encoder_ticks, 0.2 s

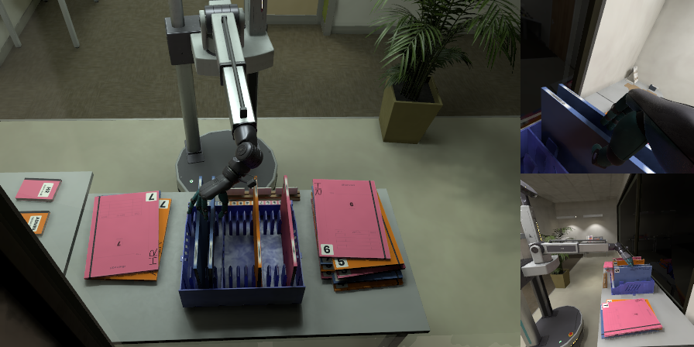R joints 3 87 264 128 66 -79, 885 -184 267, 36 -19 -91, 7 -97 23, 32, tips 15 13 122, 21 61 122, 4 60 122, -14 109 117, -30 103 98. Torso joints 713. Base. Camera 1646 -231 1359, -63 17 -76, 22 97 3
2083,3034,264,3507,2805,1145,32,15,13,122,21,61,122,4,60,122,-14,109,117,-30,103,98,713,0,0,2048

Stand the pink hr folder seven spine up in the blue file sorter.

2093,3067,259,3516,2818,1119,28,15,18,122,22,62,123,4,61,122,-13,90,120,-28,93,103,713,0,0,2048
